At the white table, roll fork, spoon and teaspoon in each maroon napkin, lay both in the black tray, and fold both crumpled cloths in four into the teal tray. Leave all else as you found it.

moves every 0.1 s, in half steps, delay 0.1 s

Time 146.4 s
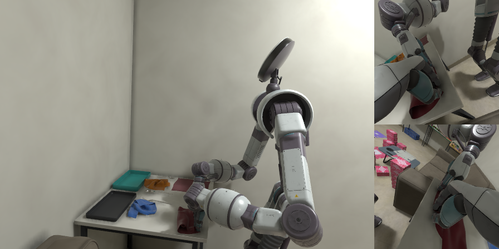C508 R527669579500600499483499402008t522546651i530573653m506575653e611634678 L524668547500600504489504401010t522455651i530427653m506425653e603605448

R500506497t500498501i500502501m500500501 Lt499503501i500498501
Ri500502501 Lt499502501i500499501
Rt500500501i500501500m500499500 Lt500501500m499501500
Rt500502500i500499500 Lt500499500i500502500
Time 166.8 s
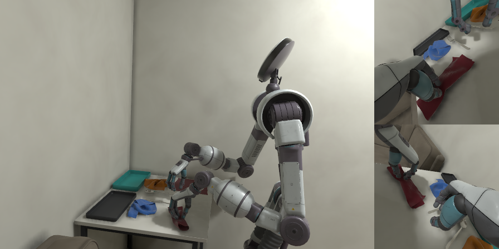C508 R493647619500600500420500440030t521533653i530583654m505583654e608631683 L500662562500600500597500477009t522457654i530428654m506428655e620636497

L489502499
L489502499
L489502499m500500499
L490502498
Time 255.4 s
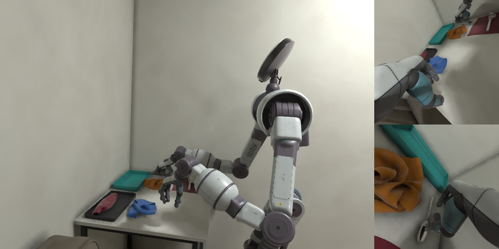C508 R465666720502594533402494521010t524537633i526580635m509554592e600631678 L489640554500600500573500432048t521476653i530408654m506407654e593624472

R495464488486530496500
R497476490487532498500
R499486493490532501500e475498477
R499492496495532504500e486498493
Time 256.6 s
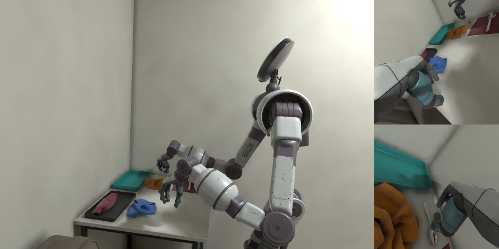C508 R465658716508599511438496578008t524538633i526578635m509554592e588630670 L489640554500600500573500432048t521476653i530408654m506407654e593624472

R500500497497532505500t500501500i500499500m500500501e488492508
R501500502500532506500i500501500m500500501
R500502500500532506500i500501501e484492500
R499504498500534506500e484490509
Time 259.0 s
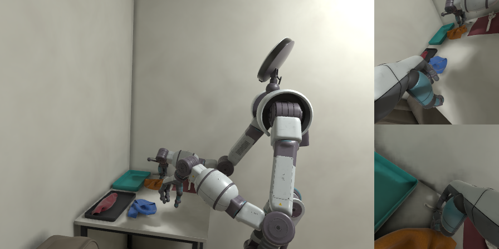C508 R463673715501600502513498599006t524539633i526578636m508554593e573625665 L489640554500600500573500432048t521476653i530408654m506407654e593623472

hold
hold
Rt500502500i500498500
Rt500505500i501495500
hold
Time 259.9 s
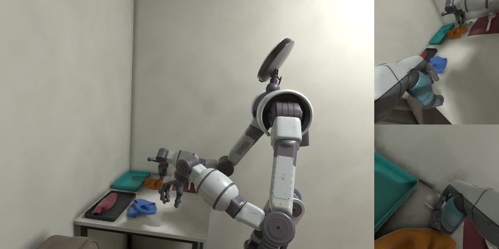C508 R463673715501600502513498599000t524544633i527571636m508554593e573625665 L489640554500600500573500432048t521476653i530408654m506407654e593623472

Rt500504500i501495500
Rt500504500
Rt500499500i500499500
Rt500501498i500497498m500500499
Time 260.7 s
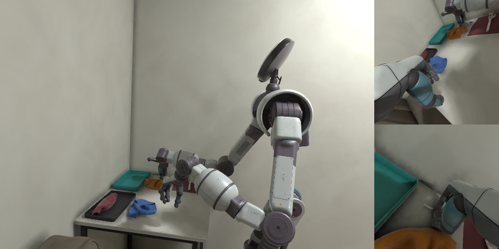C508 R463673715501600502513498599000t524546633i528567636m508554589e573625665 L489640554500600500573500432048t521476653i530408654m506407654e593623472

R500484500m500500496
R500480500
R500482500m500500497
R500482500
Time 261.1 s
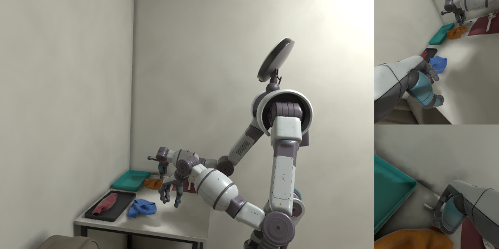C508 R463669715500600502513498599000t524547633i527567636m508554585e573624665 L489640554500600500573500432048t521476653i530408654m506407654e593623472

R500480500
R500480500
R500482500
R500482500
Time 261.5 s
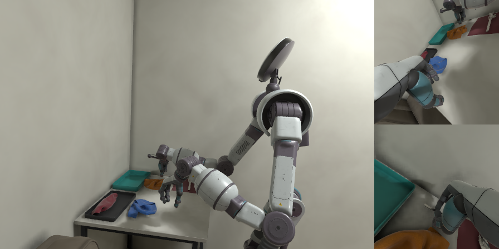C508 R463666715500600502513498599000t524547633i527567636m509554583e573624665 L489640554500600500573500432048t521476653i530408654m506407654e593623472

R500482500
R500482500e501498510
R500482500
R498480501
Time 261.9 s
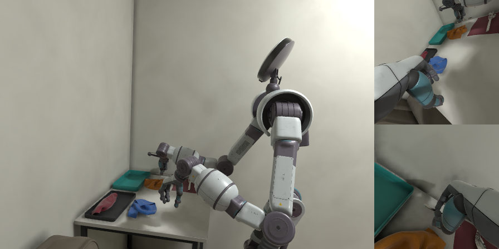C508 R463662715500600502513498599000t524547633i527567636m509554583e573624667 L489640554500600500573500432048t521476653i530408654m506407654e593624472

R497480500
R500488500
hold
hold
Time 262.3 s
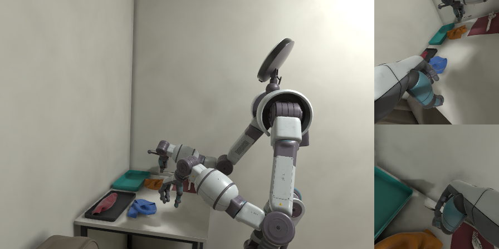C508 R463659715501600502513498599000t524547633i527567636m509554583e572624667 L489640554500600500573500432048t521476653i530408654m506407654e593624472

hold
R513496494500492500500
R530492485498486501500
R546490480498480501500
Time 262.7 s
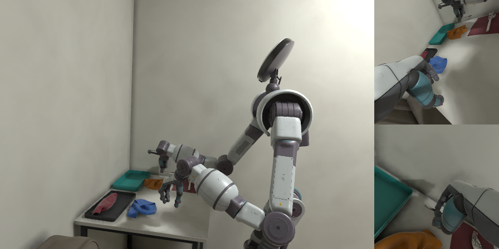C508 R465658715501600502509498600000t524547633i527567636m509554583e576626667 L489640554500600500573500432048t521476653i530408654m506407654e593624472

R554486477498476501500
R556488476499472498500
R553490476499472498500
R549492477499472498500
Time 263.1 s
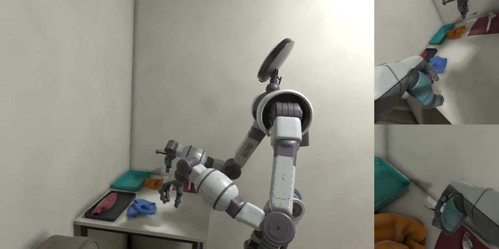C508 R475656710500600501492499600000t524547633i527567636m509554583e591632669 L489640554500600500573500432048t521476653i530408654m506407654e593624472

R547496478497474500500e568514521
R543500479497474500500
R540500482499474498500
R536502480499472498500
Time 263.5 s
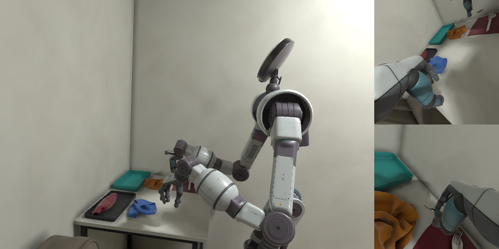C508 R485655705499600501473499596000t524547633i527567636m509554583e605634673 L489640554500600500573500432048t521476653i530408654m506407654e593624472

R534500481499472498500
R533502480497474500500
R531502481497474500500
R531502481498472501500
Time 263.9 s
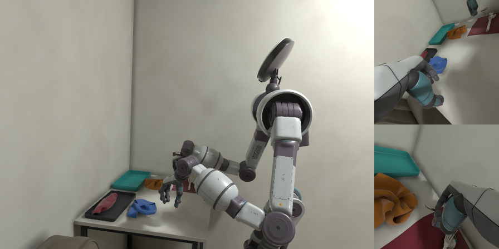C508 R493655701500600500452500588000t524547633i527567636m509554583e617635677 L489640554500600500573500432048t521476653i530408654m506407654e593624472

R528500484500474500500
R518500490500484500500
hold
R500502500
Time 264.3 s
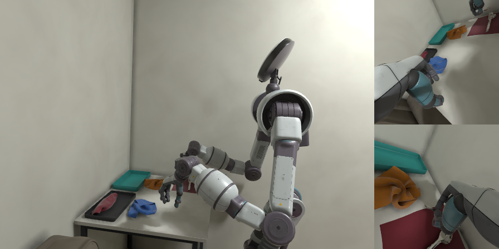C508 R497655698500600501441499581000t524547633i527567636m509554583e624634680 L489640554500600500573500432048t521476653i530408654m506407654e593624472

hold
hold
hold
Re498502491
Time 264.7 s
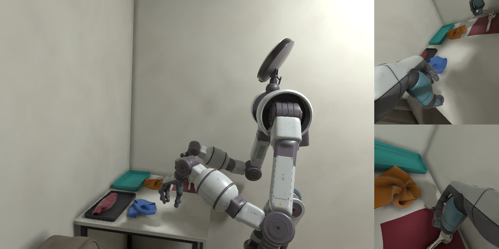C508 R497655699500600500442500581000t524547633i527567636m509554583e624634680 L489640554500600500573500432048t521476653i530408654m506407654e593624472

Re494512465
Re489520441
Re487522429
R499498498500500500500e486518428
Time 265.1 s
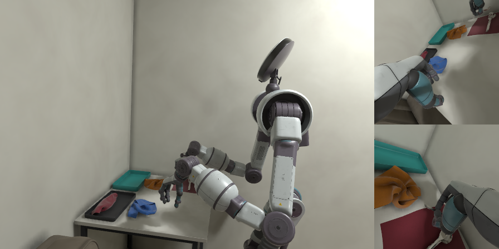C508 R497656699500600500442500581000t524547633i527567636m509554583e622638670 L489640554500600500573500432048t521476653i530408654m506407654e593624472

Re484514429
Re484512429
Re484510432
R500500500
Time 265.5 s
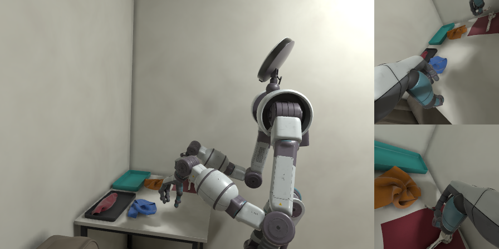C508 R497655699500600499441500581000t524547633i527567636m509554583e619640656 L489640554500600500573500432048t521476653i530408654m506407654e593623472

Re494502481
hold
Rt501503499i501496498
hold
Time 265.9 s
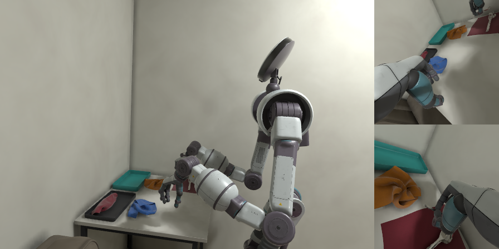C508 R497655699500600500442500581000t524547633i528567636m509554583e618640653 L489640554500600500573500432048t521476653i530408654m506407654e593623472

hold
R510500494500490500500e527498535
R522500486500478500500e552494564
R530502485500472500500e560492562
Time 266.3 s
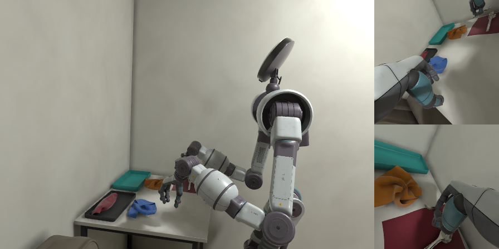C508 R498655697500600500436500577000t524546633i528567636m508554583e623640660 L489640554500600500573500432048t521476653i530408654m506407654e593624472

R528502484500472500500e553492541
R527502482497472500500
R525504484497472500500
R525504486499472498500
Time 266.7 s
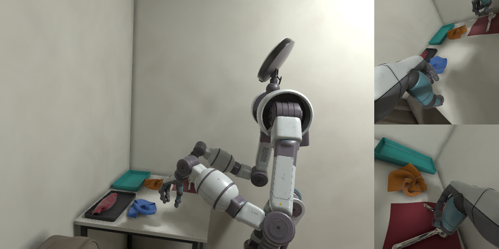C508 R504656694500600500422500562000t524546633i528567636m508554583e634638667 L489640554500600500573500432048t521476653i530408654m506407654e593623472

R524504488500472500500
R524504488498472501500
R524504488498474501500
R523506491499474498500
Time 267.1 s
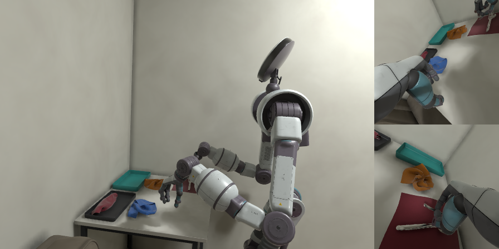C508 R509657692500600501411499546000t524546633i528567636m508554583e643636674 L489640554500600500573500432048t521476653i530408654m506407654e593623472

R521506490499472498500
R520508493498472501500
R519508492498474501500
R515506495499484498500
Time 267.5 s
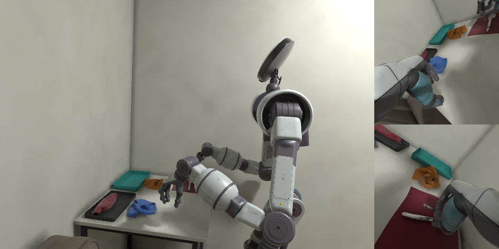C508 R513658690500600501404499528000t524546633i528567636m508554583e650632682 L489640554500600500573500432048t521476653i530408654m506407654e593623472

hold
hold
hold
R500500500498500501500e498506486
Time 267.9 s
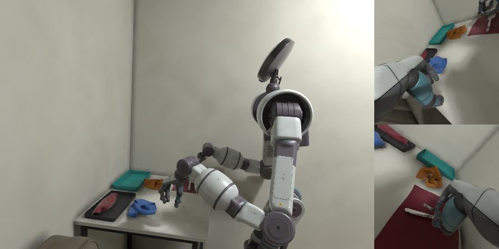C508 R514658689500600500403500525000t524546633i528567636m508554583e651631683 L489640554500600500573500432048t521476653i530408654m506407654e593623472

R500500500e493518458
Re488526437
Re482526429
Re480524427
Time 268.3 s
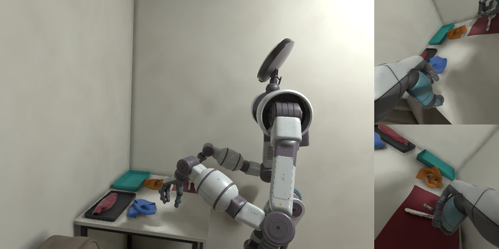C508 R514658689500600499403500525000t524546633i528567636m508554583e649635672 L489640554500600500573500432048t521476653i530408654m506407654e593624472

Re477522427
R500500500e476520429
Re473516431
Re480510449
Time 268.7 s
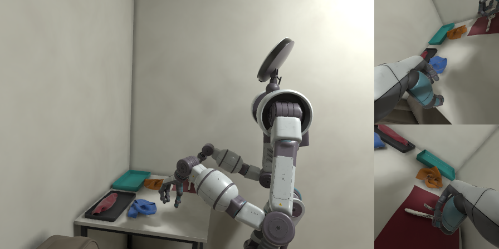C508 R514658689499600499403500525000t524546633i528567636m508554583e644639657 L489640554500600500573500432048t521476653i530408654m506407654e593624472

hold
hold
hold
hold
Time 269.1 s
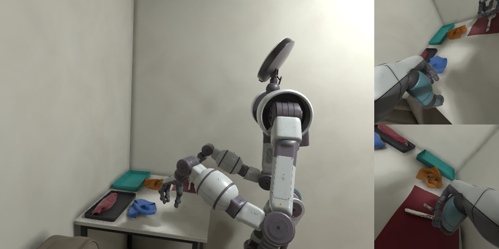C508 R514658689500600500403500525000t524546633i528567636m508554583e643640654 L489640554500600500573500432048t521476653i530408654m506407654e593623472

hold
R506502498502492499500e518492537
R512506495500482500500e537482571
R515508495500480500500e534482565
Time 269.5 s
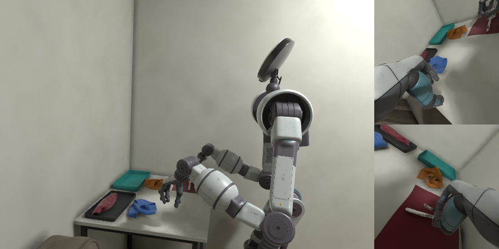C508 R515659689500600501402500519000t524546633i528567636m508554583e646638661 L489640554500600500573500432048t521476653i530408654m506407654e593623472

R510506497498486501500e521488537
R506502498500492500500e510494515
hold
hold
